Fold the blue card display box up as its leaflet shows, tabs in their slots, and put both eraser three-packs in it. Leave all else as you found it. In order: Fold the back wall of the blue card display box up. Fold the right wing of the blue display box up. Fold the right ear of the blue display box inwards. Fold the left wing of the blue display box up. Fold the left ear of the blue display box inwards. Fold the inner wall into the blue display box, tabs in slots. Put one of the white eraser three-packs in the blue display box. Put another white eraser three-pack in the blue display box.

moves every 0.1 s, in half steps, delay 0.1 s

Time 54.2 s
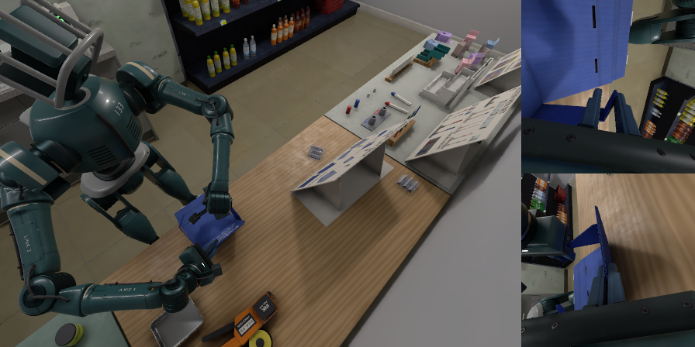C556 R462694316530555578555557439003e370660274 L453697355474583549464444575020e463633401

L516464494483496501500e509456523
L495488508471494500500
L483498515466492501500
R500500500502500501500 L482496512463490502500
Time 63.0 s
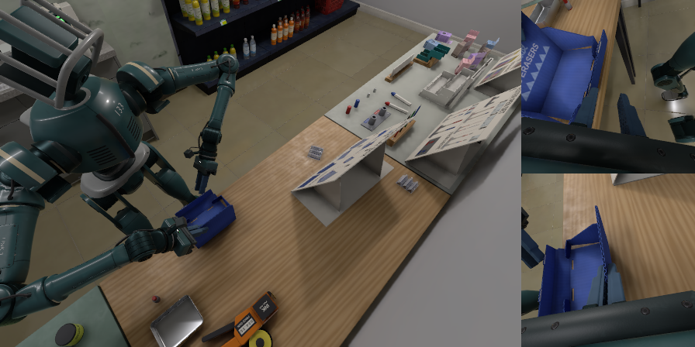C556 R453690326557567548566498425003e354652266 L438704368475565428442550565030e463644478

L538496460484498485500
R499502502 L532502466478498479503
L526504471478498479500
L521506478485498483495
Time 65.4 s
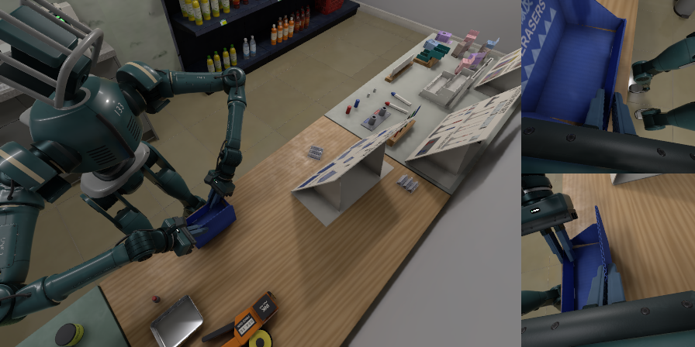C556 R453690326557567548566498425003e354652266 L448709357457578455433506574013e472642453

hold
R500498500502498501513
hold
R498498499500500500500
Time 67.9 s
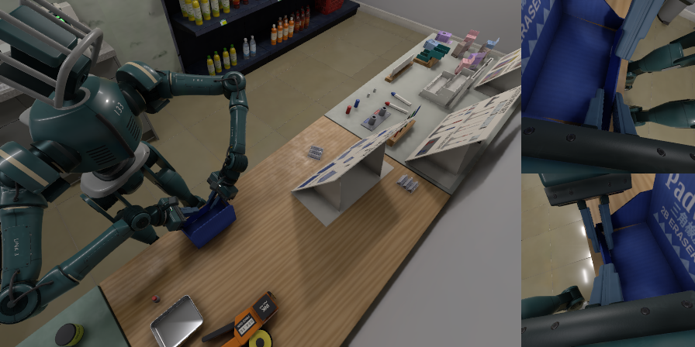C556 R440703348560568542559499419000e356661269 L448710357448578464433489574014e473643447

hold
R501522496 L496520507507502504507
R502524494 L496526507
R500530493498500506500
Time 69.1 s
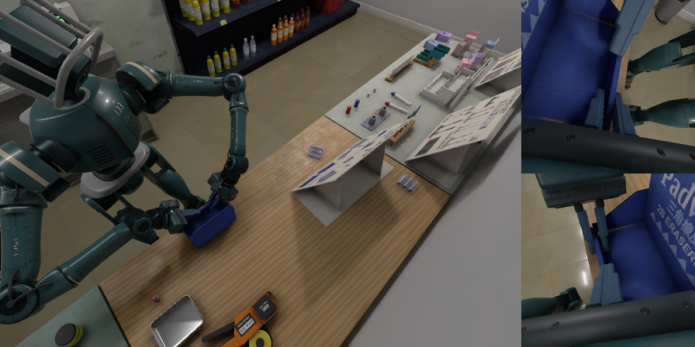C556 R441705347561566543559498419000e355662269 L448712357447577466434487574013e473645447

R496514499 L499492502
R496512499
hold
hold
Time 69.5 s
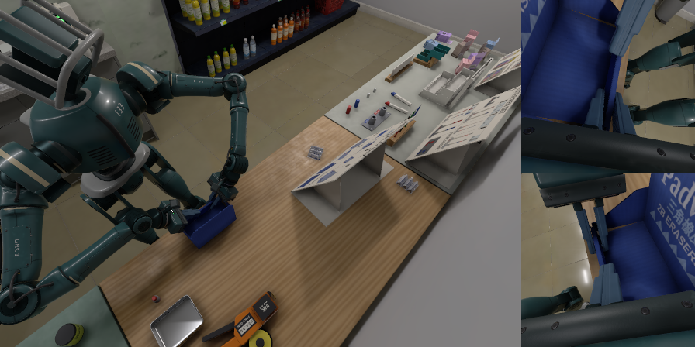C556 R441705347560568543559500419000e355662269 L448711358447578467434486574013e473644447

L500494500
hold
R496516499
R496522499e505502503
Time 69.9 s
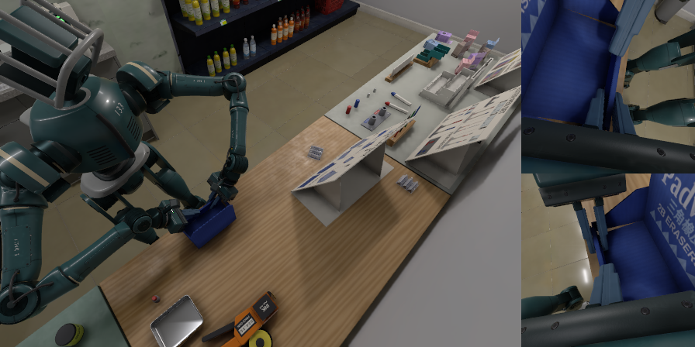C556 R441705347559568543559499419000e356662269 L448711358447578467434486574013e473644447

R497528498e503504502 L500496500
R497534498e502508504 Le501492498
R495538497
R495540497
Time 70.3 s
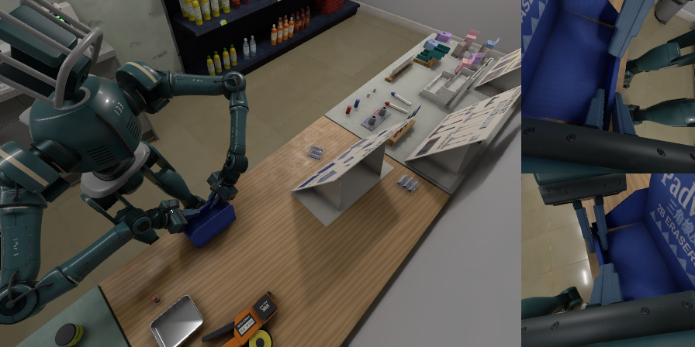C556 R440705347561567543559499419000e355661269 L448711358447578467434486574012e473643447

R495542497
hold
R494540498 L501500498502500501510
L504502498502500501506
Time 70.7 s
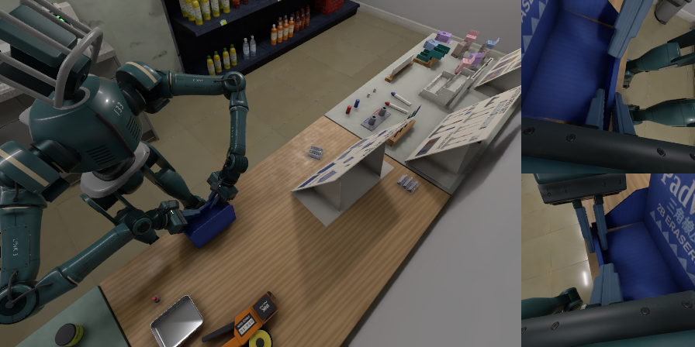C556 R441705347561566544559499419000e355662269 L448711358447578467434486574012e473643447

hold
L506504499
hold
hold
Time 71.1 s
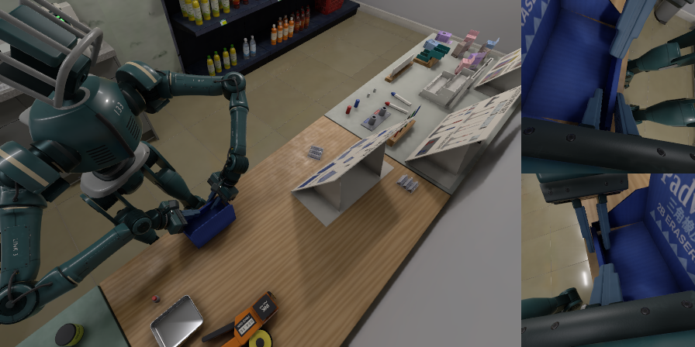C556 R440705347561566544559499419000e355662269 L448711357446578467434486574018e473643446

R494534498
R496522499
R498506499 L501500498497500498506
R500486500 L501496498487500491500
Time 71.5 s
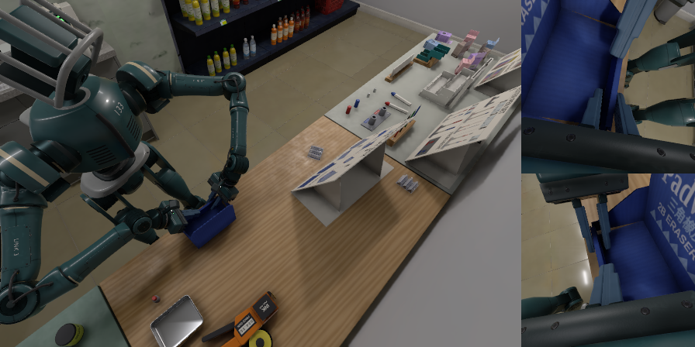C556 R440705347560567543559499419000e355662269 L448711357446578467434486574019e473643446

R500474500 L499492497483500486500
R502478501
hold
hold
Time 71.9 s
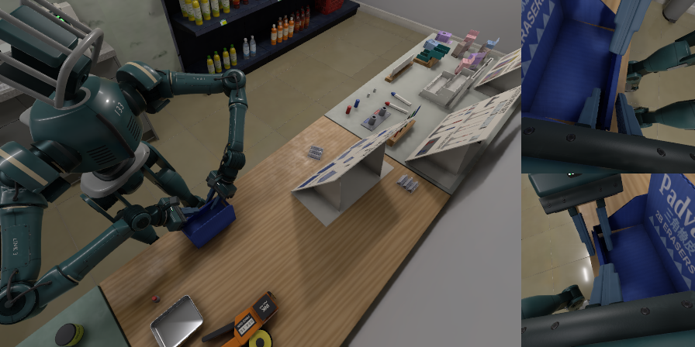C556 R440701347558569542559500419000e357660269 L448710357452578460433496574024e473642450

hold
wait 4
L499504502
hold
hold
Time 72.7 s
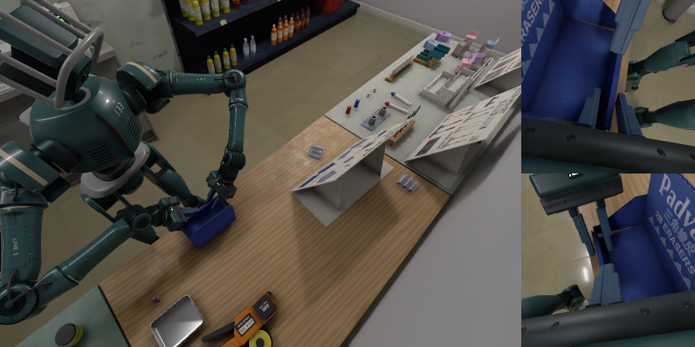C556 R441701347558569542559500419000e357659269 L448710357451578460433496574024e473642450

hold
R496464499500496500500 L509456508
R491430499498492499500e502454487 L518414516500500500540
R488428504496480499500 L528404530500500500540
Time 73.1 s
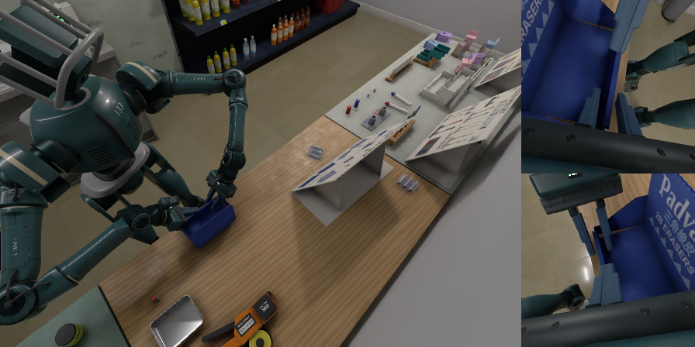C556 R440698347558569543560500420000e357658268 L449706358451578461433496574024e473641451

R488442514496470502540 L539414542500498500540
R495458523496468502540 L550428554503490499540
R497472534496466499540 L558442564507482497540e479468561
R501482542496466499540 L563450568509478497500e476466558
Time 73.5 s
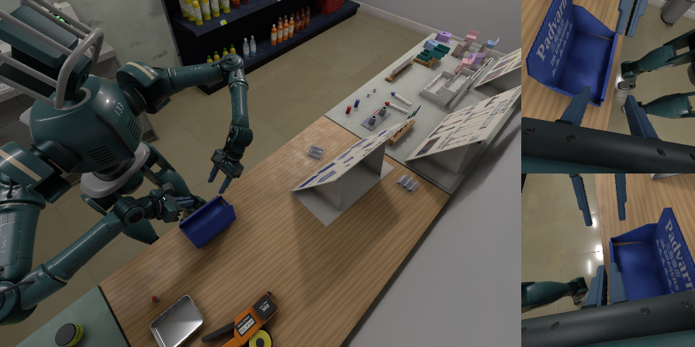C556 R438685350548571551574498432010e360648267 L457687367453579459431496572056e470633463

R504490545496466502540 L562452569509476497500
R505496547496466502540 L564454570509478497500
R507496548496466499540 L566454572509478494500
R507496548496466499540 L564454570509478494500
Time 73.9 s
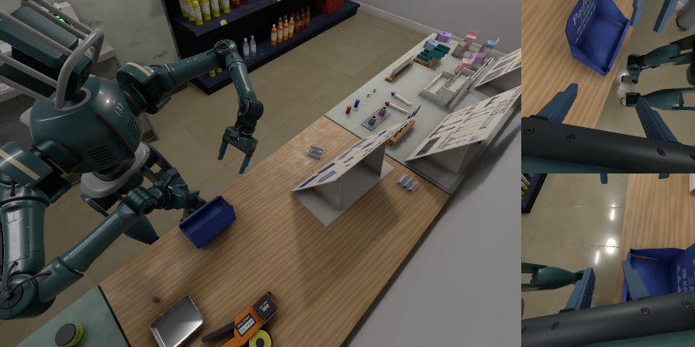C556 R439682360533573560589497454046e371647271 L471676382463583457419494559087e464627476

R506498549494466501540 L564454570509478497500
R506498549494468501500 L567456570509476497500
R507498548497468501500 L566456572510478495500
R505498547497466501500 L564454573510478495500e484482518
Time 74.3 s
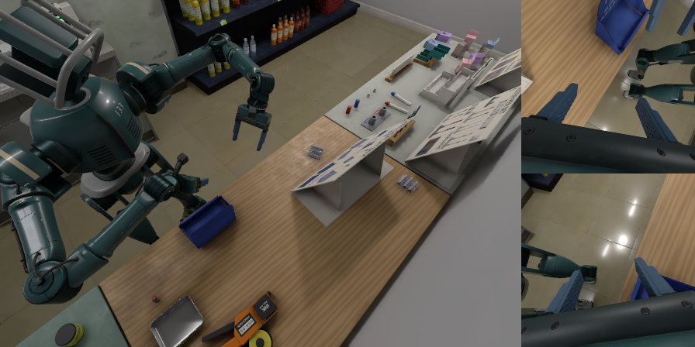C556 R440681371516576563598496479082e384647278 L486666398474587457410494543087e459626484

R505498547494466501500 L566454572510478495500
R507496548494468501500 L566454572508478495500
R507496548496468499500 L566454572508478495500
R507496548497466501500 L564454573510476495500
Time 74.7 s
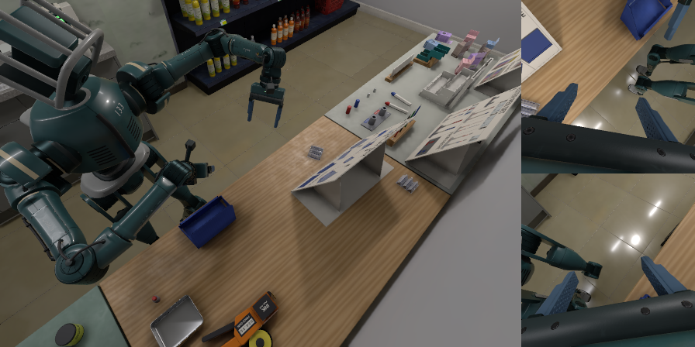C556 R441681381499578563600497505095e395647288 L500656414484590460404495526087e456623487

R507496545497466501500 L564452570510476495500
R507496545496468499500 L564452570510478495500
R507496545494468501500 L566452572510478495500
R508496546494466501500 L564454573509478494500
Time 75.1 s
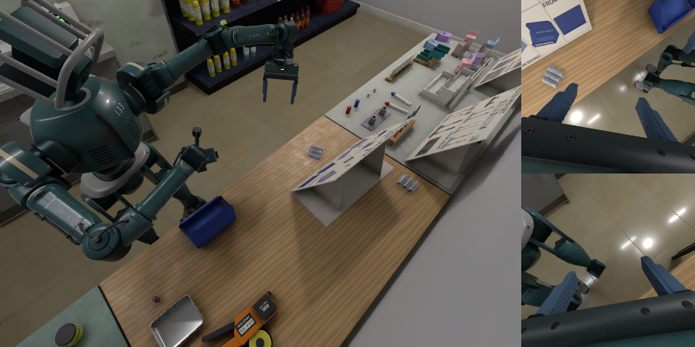C556 R443680392483579558595498531095e405646302 L515645430494593464400497508087e457620485

R509498542496468499500 L561456568509480494500e511466469
R502500525497482501500 L538472541508488495500
R500500507 L512490510504496498500
hold
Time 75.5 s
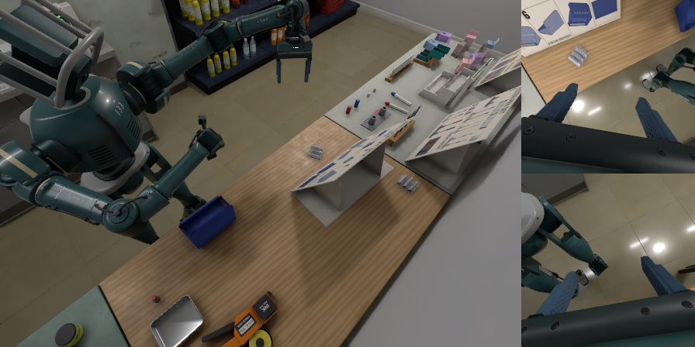C556 R444679400470581550586500550095e412644315 L527636444501595469400499494087e459614480

R500500500501500498500
hold
hold
R501500498
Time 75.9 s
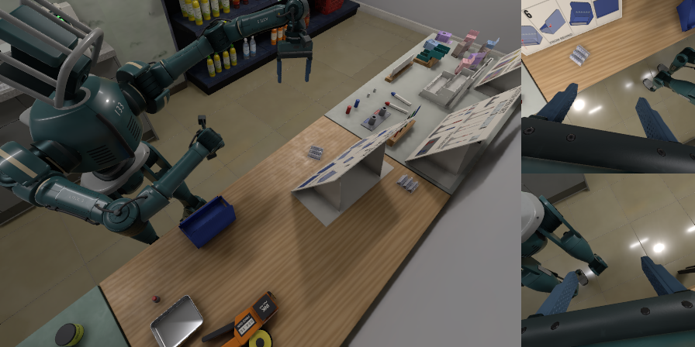C556 R444679400471581551586500551095e412644315 L527636444502595469400500494087e459613479

L501500498
R503500499
hold
hold
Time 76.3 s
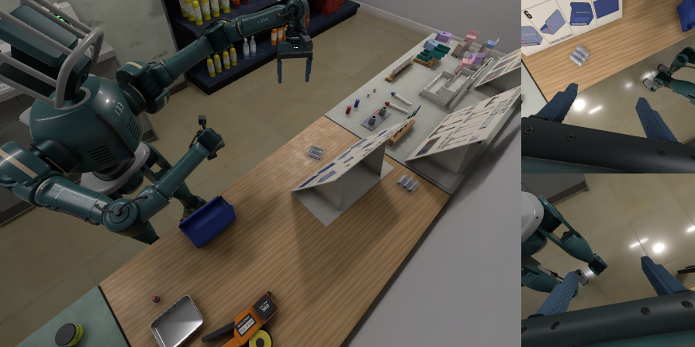C556 R445679400471581551586500551095e412644315 L527636444502595469400500494087e459613479

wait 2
B500502498
B500505496
R500500500 L502500501 B500507495
B500509494
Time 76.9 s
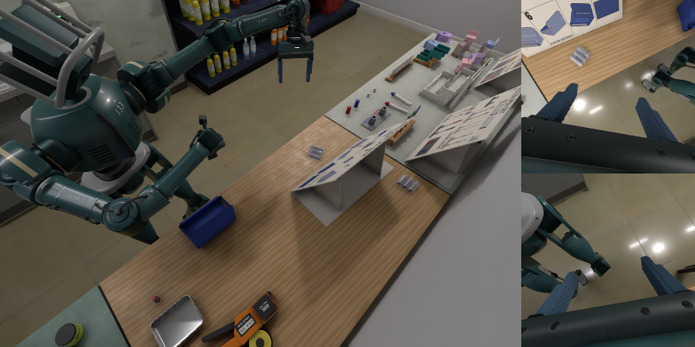C556 R445679400471581551587500550095e412644316 L528636443502595469400500495087e460613479

B500511492
B500514490
B500516488
B501518486
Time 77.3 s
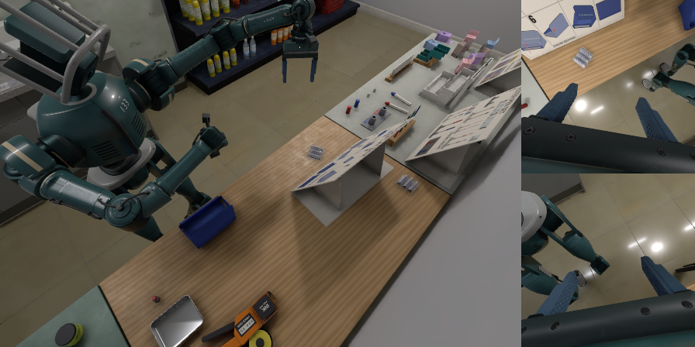C556 R448679403472581552588500548095e413644319 L532636443501595469400500498087e465613481

B501520485
B501522484
B501524483
R500500500 B501525481
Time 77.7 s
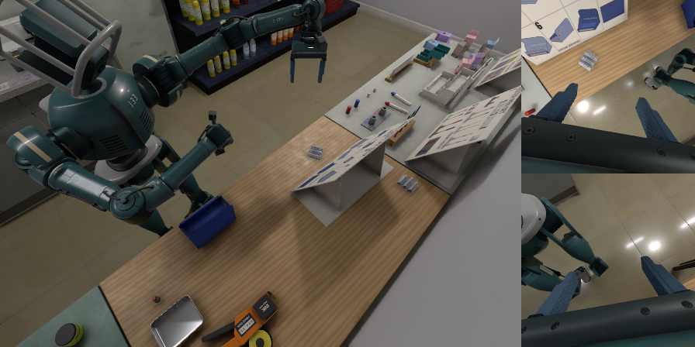C556 R453679406475581553590500543095e414644324 L539636443499595469400500502087e473613483

B500527480
B501529478
B501531477
B501532476
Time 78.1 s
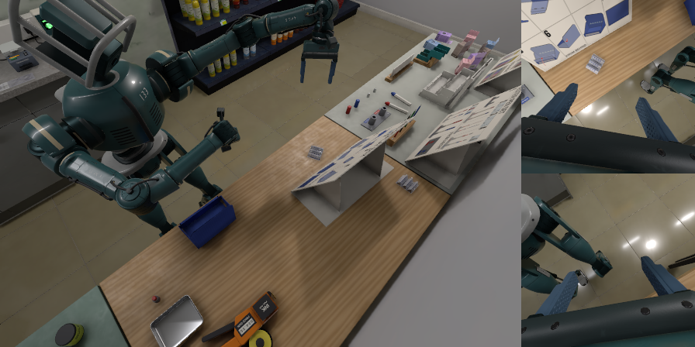C556 R460679410478581555593500537095e415644330 L548636441497595469400500509087e485613486

B501533476
B501534475
B502535474
B502537473
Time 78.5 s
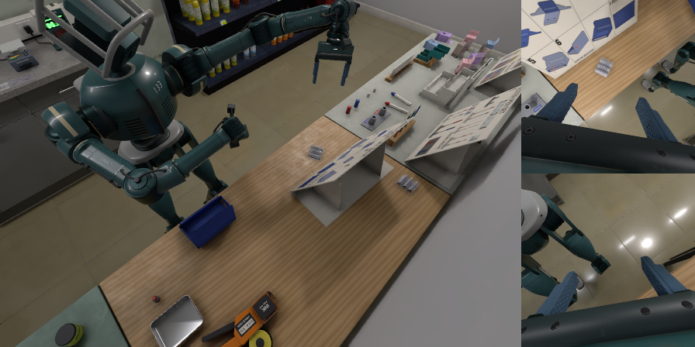C556 R469679415483581556595500530095e418644338 L559636439495595470401500517087e499613489

B501538472
B501538471
B502538471
B502539471
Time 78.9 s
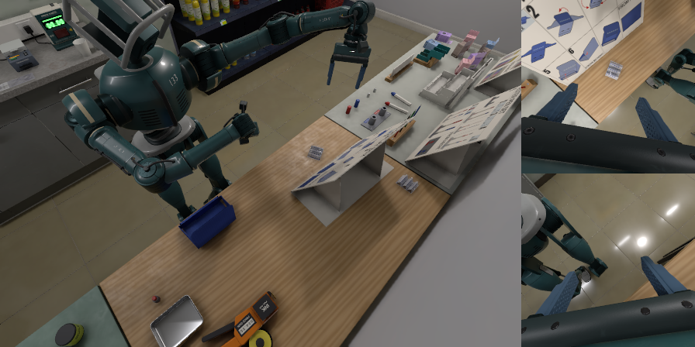C556 R479679419488581557598500522095e422644347 L571636436492595470403500525087e515613490

B502539471
B501539471
B501540471
B502540471
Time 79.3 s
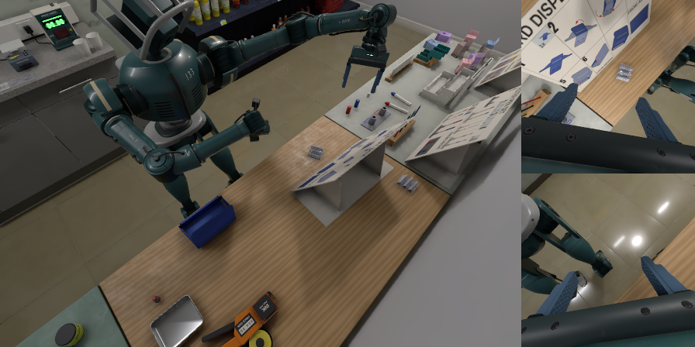C556 R490679423493581558599500513095e426644356 L583636431490595471406500534087e533613490

B502539471
B502538471
B501538472
B501538472
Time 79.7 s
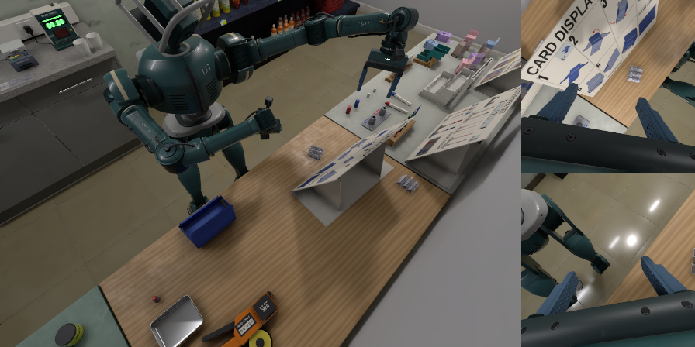C556 R501679425498581559600500504095e432644365 L595636425487595472409500542087e550613488

B501537472
B502536473
B502535474
B501534475
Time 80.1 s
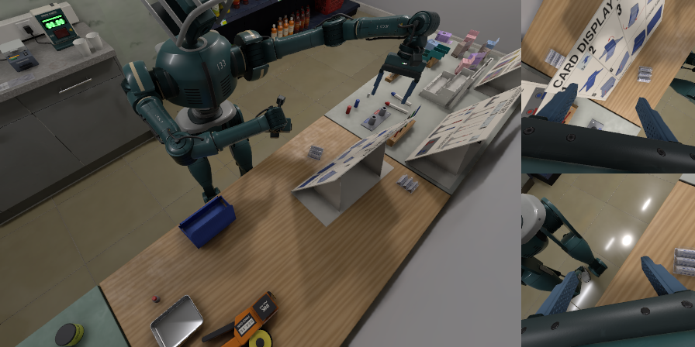C556 R512679426503581559600500495095e438644372 L605636418485595473413500550087e566613485

B501533476
B501531477
B501529478
B501528479
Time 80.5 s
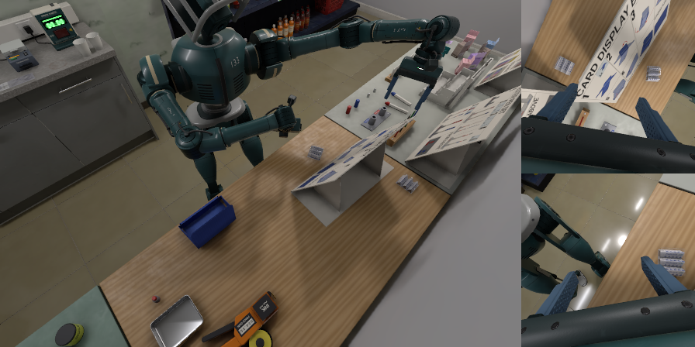C556 R522679427507581558599500488095e444644378 L614636412483595475417500556087e580613481

B501526481
B501525482
B501523483
B500521485
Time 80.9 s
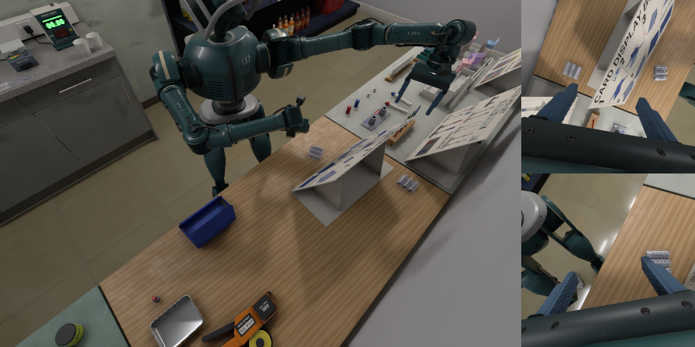C556 R529679427511581558598500482095e449644383 L620636406481595476420500561087e591613477

B500518486
B500516487
B501515489
B501513491
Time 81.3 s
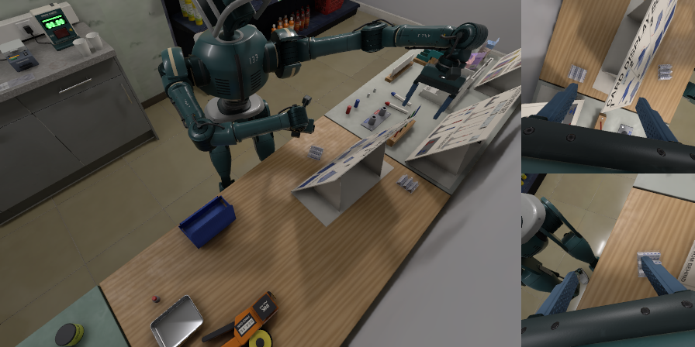C556 R534679426513581557598500478095e453644386 L625636402480595476423500564087e599613474

B500510493
B500507494
B500505496
B500503498
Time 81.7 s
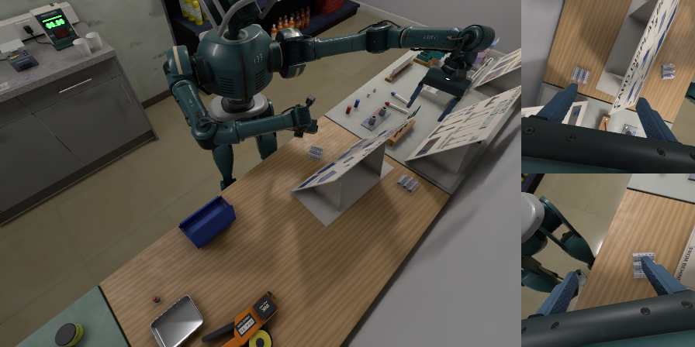C556 R537679426514581557597500476095e455644388 L627636400480595477425500566087e603613472

hold
B500501499
B500502499
B500503498
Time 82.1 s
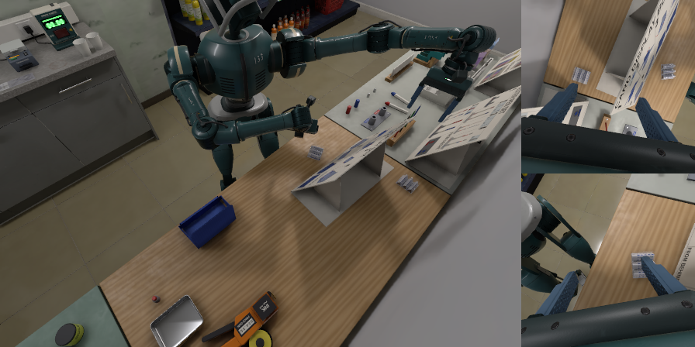C556 R538679426515581557597500476095e455644388 L627636399480595477425500566087e604613472

B500504498
B500504497
B500505496
B500506495
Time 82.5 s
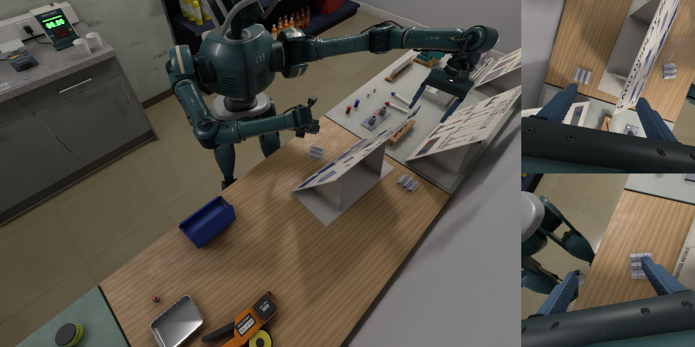C556 R539679426515581557597500475095e456644389 L628636399480595477425500566087e605613472

B500507495
B500507495
B500508494
B500508494
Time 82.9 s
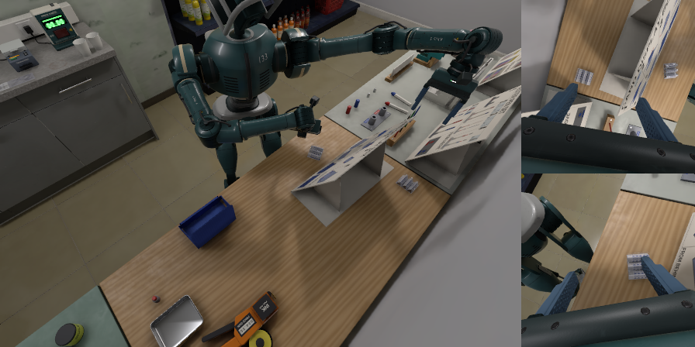C556 R541679426516581556596500473095e457644390 L630636397479595477426500568087e608613470

B500509493
B501510493
B501510493
B500510493
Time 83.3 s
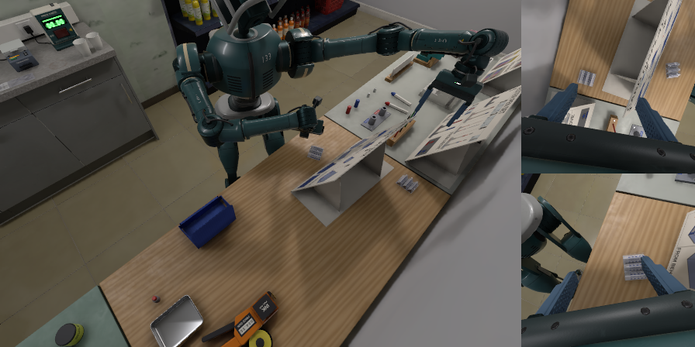C556 R544679425517581556596500471095e459644391 L632636395479595478428500569087e611613469

B500510492
B500510492
B500511492
B500511492
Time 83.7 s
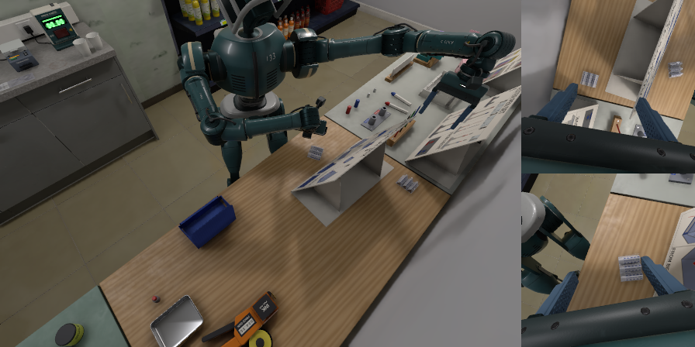C556 R546679425518581556595500469095e461644393 L634636392478595478429500571087e615613466

B500510492
B500510493
B501510493
B501510493
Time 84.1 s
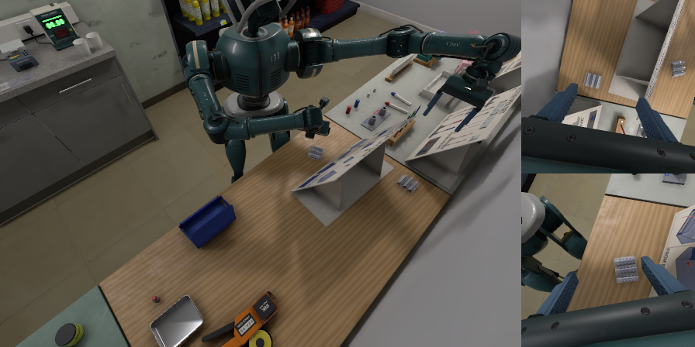C556 R549679424520581555594500467095e464644394 L636636390478595479431500572087e619613464

B500509493
B500509493
B500508494
B500507495
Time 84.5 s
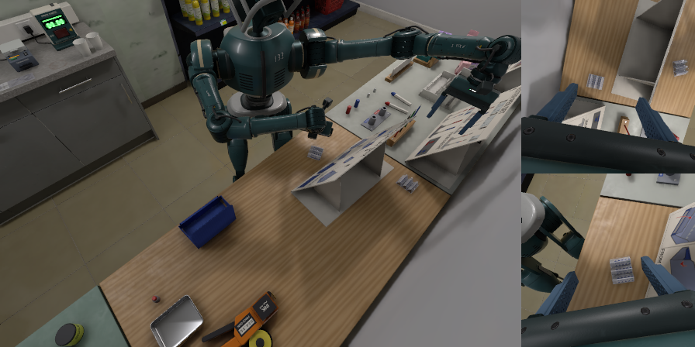C556 R552679424521581555594500465095e466644395 L638636387477595479433500574087e623613462

B500507495
B500506495
B500505496
B500505497
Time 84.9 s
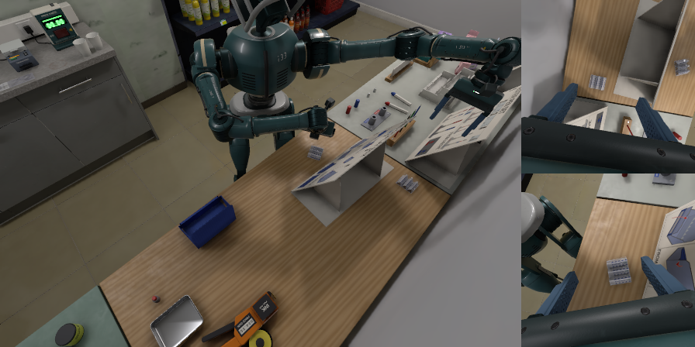C556 R554679423522581554593500463095e467644396 L639636385477595480434500575087e625613460

B500504497
B500503498
hold
B500501499
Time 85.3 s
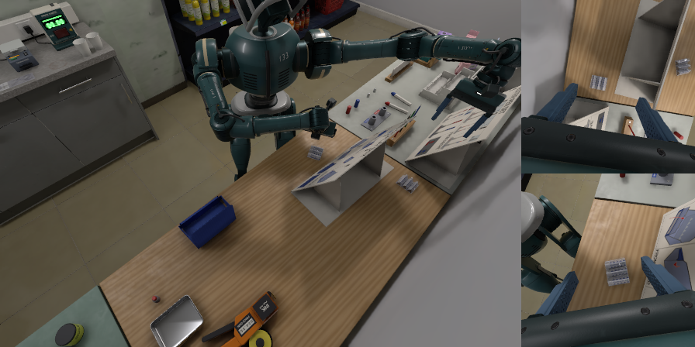C556 R555679423522581554593500463095e468644397 L640636385477595480434500575087e627613460

hold
hold
hold
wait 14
R500502500 L501508498
